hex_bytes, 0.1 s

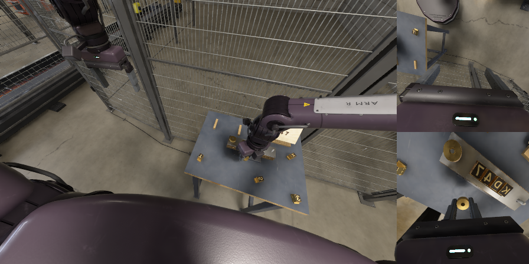R 206 539 239, -1 100 0, 95 1 32, 27. L -270 285 394, 0 100 0, -98 0 19, 110. Base. Camera 622, 0 82 57, 100 0 0

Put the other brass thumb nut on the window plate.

7C48CD796803804581FFF800800800800800800000800800800
